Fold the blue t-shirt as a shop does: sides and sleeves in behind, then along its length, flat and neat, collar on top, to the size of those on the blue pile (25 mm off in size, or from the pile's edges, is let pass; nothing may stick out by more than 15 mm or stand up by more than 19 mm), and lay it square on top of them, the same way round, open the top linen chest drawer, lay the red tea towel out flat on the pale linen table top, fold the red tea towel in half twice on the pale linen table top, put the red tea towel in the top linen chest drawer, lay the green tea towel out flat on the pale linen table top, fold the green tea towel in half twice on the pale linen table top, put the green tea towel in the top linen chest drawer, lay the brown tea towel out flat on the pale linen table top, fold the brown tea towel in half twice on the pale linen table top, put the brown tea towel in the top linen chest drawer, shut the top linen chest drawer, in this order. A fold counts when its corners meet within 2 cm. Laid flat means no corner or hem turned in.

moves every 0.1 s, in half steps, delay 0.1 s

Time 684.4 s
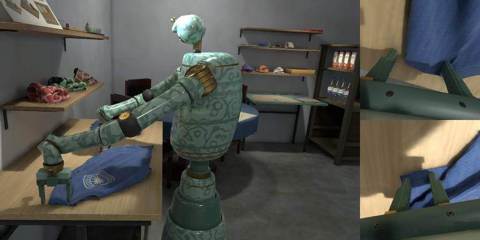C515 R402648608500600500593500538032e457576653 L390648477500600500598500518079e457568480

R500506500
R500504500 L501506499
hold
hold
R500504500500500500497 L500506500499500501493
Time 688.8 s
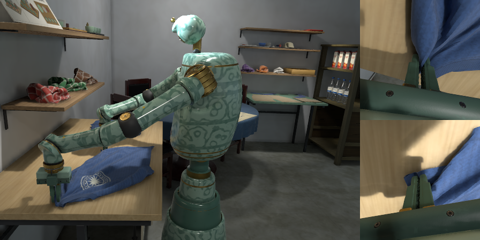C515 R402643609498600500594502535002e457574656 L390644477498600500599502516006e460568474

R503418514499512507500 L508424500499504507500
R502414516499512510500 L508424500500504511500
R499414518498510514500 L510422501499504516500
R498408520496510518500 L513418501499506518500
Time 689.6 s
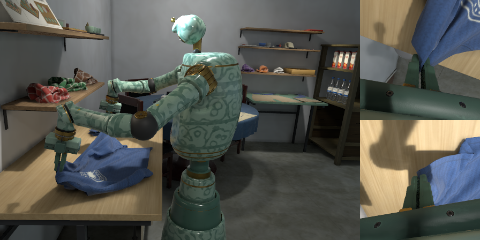C515 R402605617475597498595525519002e460559675 L395610477476597498597524510006e475559451

R499394527496510518500 L520410505498504520500
R501396525496510518500 L520412505499504518500
R501396525496512518500 L518412504498504520500
R501398523496512518500 L514410502498504520500
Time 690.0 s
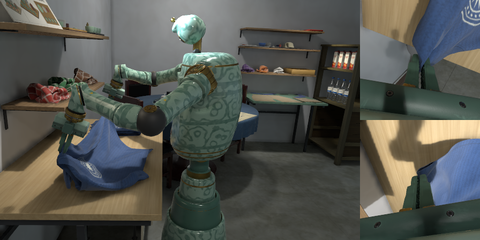C515 R402583622461592497592539511002e462549682 L399592479462592498592538506006e481553444

R499400521496510518500 L513412504499504521500
R498402517498508520500 L510412504499504521500
R498404514498508520500e505468513 L507416504498504520500
R496406513498504520500 L504418504499502518500
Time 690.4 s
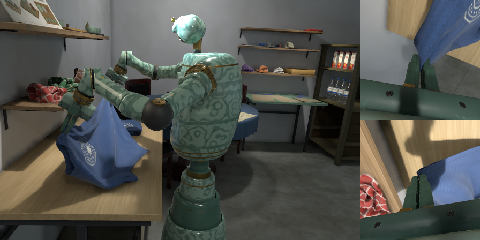C515 R401562626448586498586552504002e463540686 L401574480448586498586552503006e485547440

R496408513499502518500 L502420504499500518500
R496408510501500520500 L502420504499500518500
R497408509501500520500 L503422503501500520500
R496410510499500518500 L503424503501500520500
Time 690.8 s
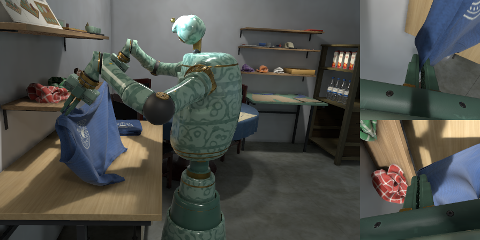C515 R400543628437578498578563503002e464533687 L401557480437578498578563503005e486542439

R496410510498500520500 L501422501501500520500
R496414510499500521500 L500424503498500520500
R497414509499500521500 L502426504498500520500
R497414506501500520500 L502426504499500518500
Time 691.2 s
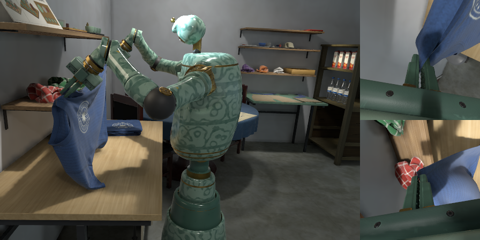C515 R399524630427568497568573503002e464526687 L401541481427568497568573502005e486538438

R497414506501500520500 L501426501501500520500
R496416504499500521500 L500428503501500520490
R496416504499502521500e491480489 L500428503499500521500
R496416504499502521500e487480485 L500428503498500520500
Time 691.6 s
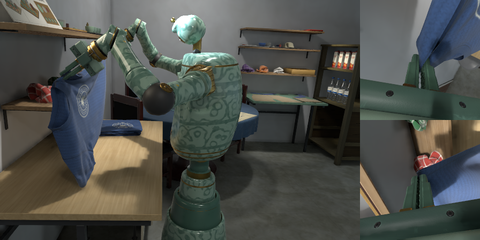C515 R398506631418557497557582502002e463521685 L401526482418557497557582502005e485535438

R496424502499500518500 L500434503499500518500
R499450501 L499458501500500511500
R500480500500500506500 L500484500500500506500
hold
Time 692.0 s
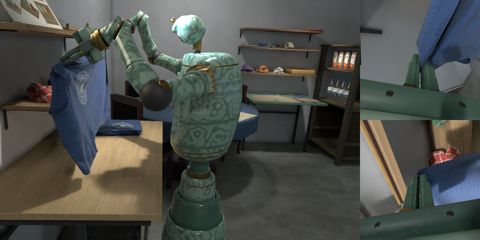C515 R397496631413550497550587502002e462518683 L400517482413550497550587502005e484534439

hold
R501500501
hold
hold
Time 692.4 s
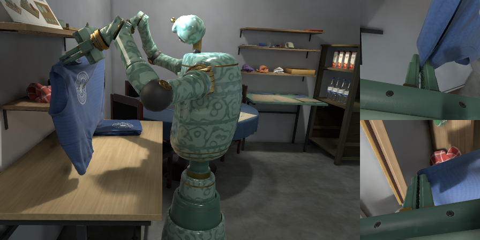C515 R397496631413549497549587502002e462518683 L400517482413550497550587502005e484534439

hold
hold
hold
hold
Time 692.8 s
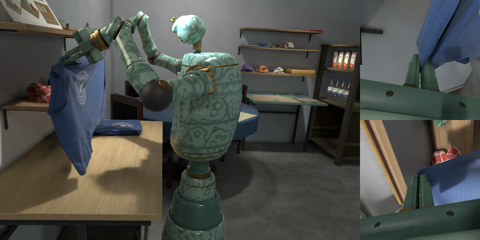C515 R397496631413550497550587502002e462518683 L400517482413550497550587502005e484534439

hold
hold
hold
hold
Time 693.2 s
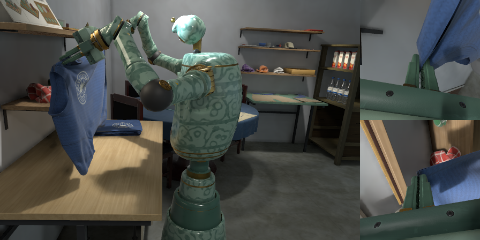C515 R397496631413550497550587502002e462518683 L400517482413550497550587502005e484534439

hold
hold
hold
hold
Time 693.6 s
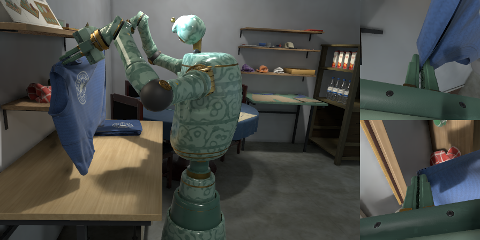C515 R397496631413550497550587502002e462518683 L400517482413550497550587502005e484534439

hold
hold
hold
hold
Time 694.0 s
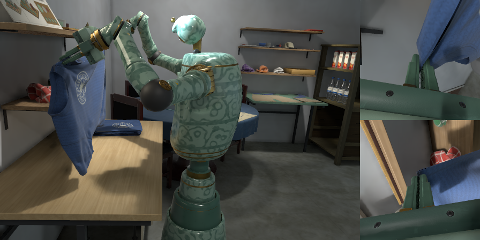C515 R397496631413550497550587502002e462518683 L400517482413550497550587502005e484534439

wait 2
R497496509
R495494517500500503500
R493494521
R493496521499500504500
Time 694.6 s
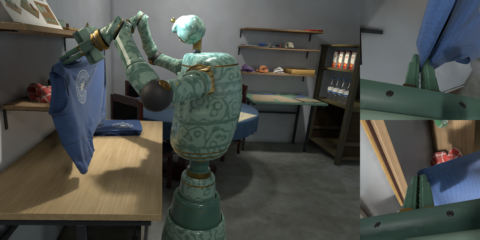C515 R396495634413549497549587502002e462519684 L400517482413550497550587502005e484534439

R492494520
R493494519499500504500
R496496513
R500498506501502501500
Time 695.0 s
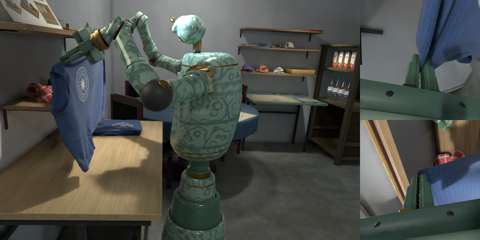C515 R395495638412547496547588501002e464521686 L400517482413550497550587502005e484534439

hold
hold
hold
hold
hold
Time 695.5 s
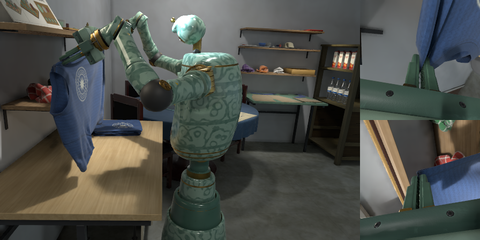C515 R395495638412547497547588502002e463520686 L400517482413550497550587502005e484534439

hold
hold
hold
hold
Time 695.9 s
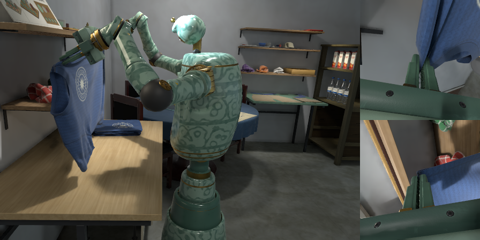C515 R395495638412547497547588502002e463520686 L400517482413550497550587502005e484534439

hold
hold
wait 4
R497506500500500506500 L473512499499500513500
R492512500500500508500 L446522499498500526500
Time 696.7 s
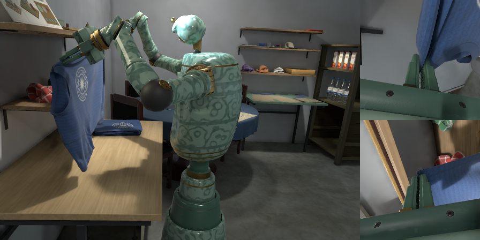C515 R395495638411546497546589502002e463521686 L399518482412547497547588502005e484535439

R489516500499500510500 L433526497499500533500
R487514499499500510500 L433522497500500535500
R490514499500500511500 L435518499498498534500
R490512499499500510500 L434512500499498533500
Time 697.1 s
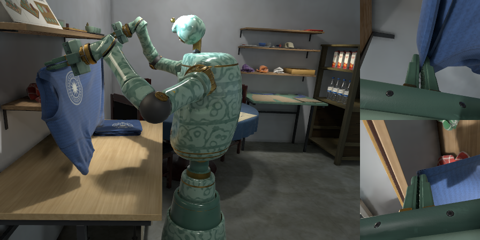C515 R392499637408540497539592502002e464527687 L384523481404526496526597501005e483545441

R490512499 L426508502499500524500
R489512497500500503500 L418506502499500516500
R489512495 L415504502499500510500
R487512496 L418504505499500510500
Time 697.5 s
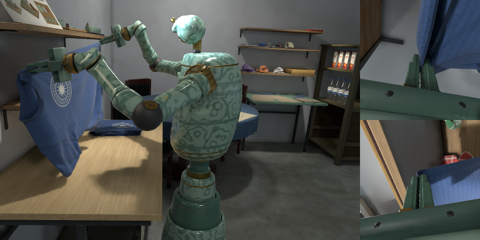C515 R389501637407537497537593501002e464529687 L367525482401514497514599500005e474551448

R484514496 L434504503499500510500
R480522498500500500500 L458510501
R466546498500500494500 L504534498501498496500
R455570498500500489500 L544560497502498486500
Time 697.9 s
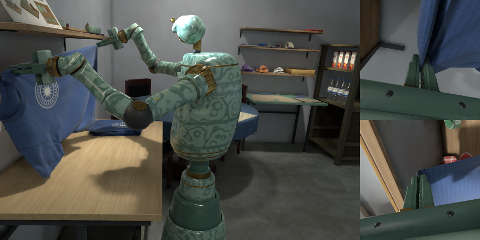C515 R384508636408539497539592501002e462533686 L359529482401512496512599500005e470553453

R466572501501500484500 L562572496501500482500e549506463
R483566503501500482500 L565574498499500480500
R496560504501500482500 L566572500499500480500
R497558506501500479500 L566572500501500479500
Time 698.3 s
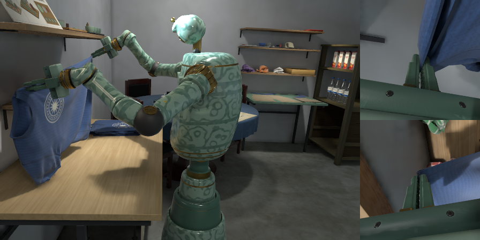C515 R379522636414550497550586502002e462537685 L372544482403525496525597501005e481555445

R499556504501500479500 L565570498501500479500
R504556501501500479500 L565570498501500482500
R516558501501500476500e500510500 L566568500501500482500
R528560502501500473500e504506504 L568566501501500482500
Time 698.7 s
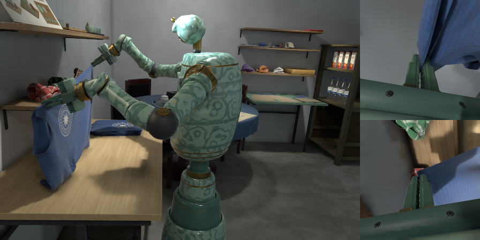C515 R379535637423563497563577502002e462539685 L386559482408538496538593501005e491555439

R547562503502500472500e513502512 L567564503501500482500
R565560504502500472500e522498518 L565564501501500484500
R579562504501500470500 L567564503501500484500
R585564503501500470500 L567562503500500483500
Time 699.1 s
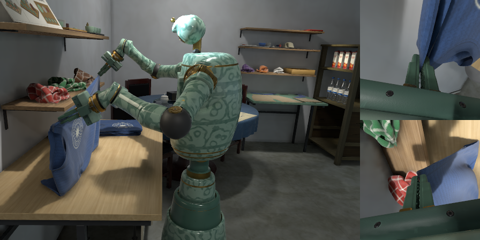C515 R392548637437577498577563503002e467539689 L400572482412548497548588502005e501551435

R585564503502500469500 L567564503500500483500
R578562502502500469500 L564562503501500484500
R572562502501500470500 L562562501501500484500
R569562502501500470500 L565564501500500486500
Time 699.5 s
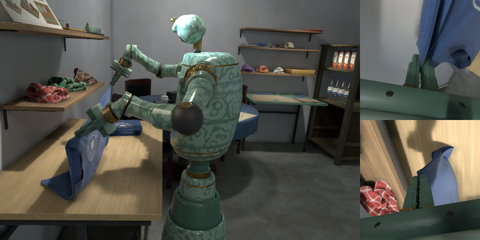C515 R408562638454589498589546503002e473539694 L414585483418558497558582502005e508547433

R567562503502500472500 L565564501500500489500
R564562503501500473500 L565566501500500489500
R564560503501500473500 L565564501500500489500
R564560503499500472500 L565564501500500489500
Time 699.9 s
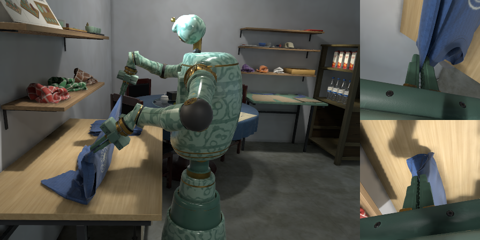C515 R422575639472596499596528504002e478540696 L427599484423564497564577502005e514544431

R562560504501500473500 L565564501501500490500
R564560503501500473500 L564564503501500490500
R562558501501500473500 L562562501500500489500
R564560503502500472500 L562562501500500489500
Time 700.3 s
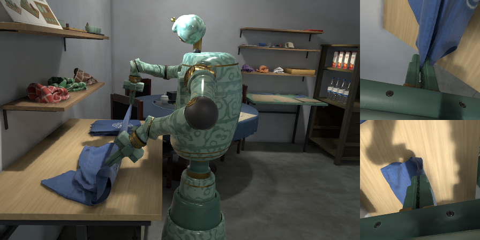C515 R435588639491600499600509503002e482542698 L441612484428569498569572503005e517543431

R561558503501500473500 L559558501500500489500
R562558504502500474500 L559556501500500489500
R562558504501500479500 L559556501500500492500
R564558503501500482500 L559556501
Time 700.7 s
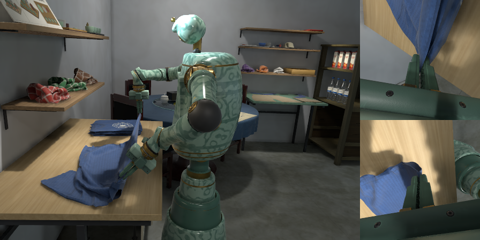C515 R449601640510600500599490503002e485545699 L453625485433574498574567503005e519546431

R567558503501500484500 L559556501500500497500
R568560504501500484500 L561556503
R565560504498500484500 L558552500498500496500
R561558503498500484500 L551548502
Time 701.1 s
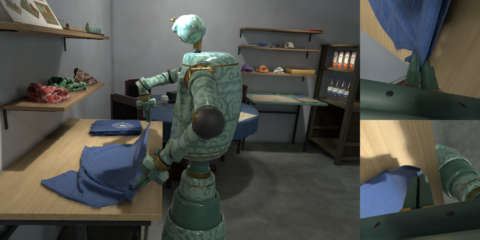C515 R463614641521598501598479503002e490548700 L466636485434575498575566502005e522551433

R552554503501500484500 L540540502500500497500
R543552505502500486500 L530532501500498497500
R533550503501500490500 L518522498
R524546504498500493500 L511516500
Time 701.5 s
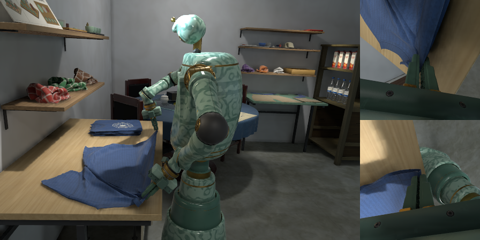C515 R472625641531595501595469503002e492553700 L472643485435576497576565503005e524555434

R516542504500500494500 L506510500
R513540504501500496500 L503508500
R507524501 L503504500
hold
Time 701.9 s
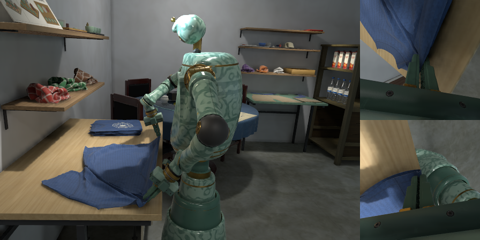C515 R475633642534594501594466503002e492556699 L473645485435576497576565503005e525556434

hold
hold
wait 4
R477494501
R456490500500500503500
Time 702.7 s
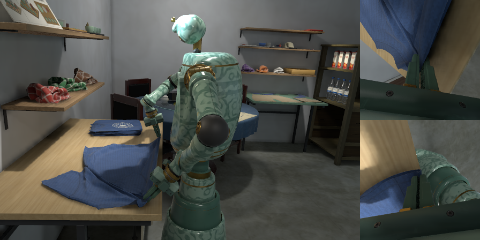C515 R475633642534594501594466503002e491556699 L473645485435576497576565503005e525556434

R446492499499500504500
R442498497499500504500
R439508497500500503500
R436520495
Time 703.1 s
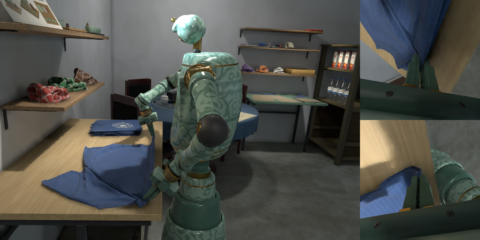C515 R463632642531595501595469503002e486558696 L473645485435576497576565503005e525556434

R440532496
R448538497
R462536497
R474530498
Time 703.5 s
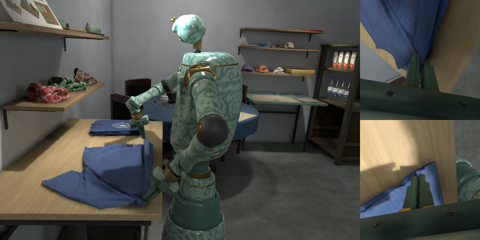C515 R451639641532595501595468503002e480564690 L473645485435576497576565503005e525556434

R483524500
R489520500
R494512500
R500504500
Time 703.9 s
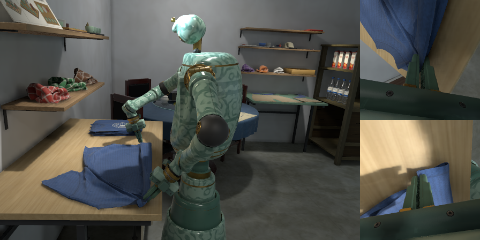C515 R447644640531595501595469503002e479567687 L473645485435576497576565503005e525556434

R501500501
hold
hold
hold
R500500500500500500510 L500500500501500499510
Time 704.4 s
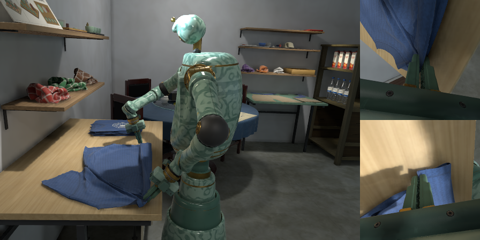C515 R447644641531595501595469503002e479567687 L473645485435576497576565503005e525556434

R500500500500500500508 L500500500501500499506
hold
hold
hold
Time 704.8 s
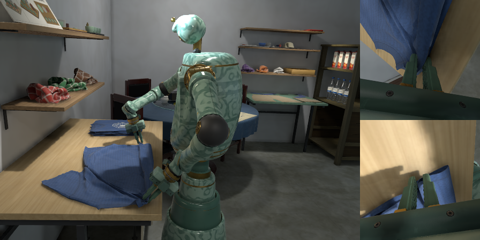C515 R447644641531595501595469503012e479567687 L473645485436577498576564503011e525556434

hold
R500498500500500500497
hold
R501500501500500500505
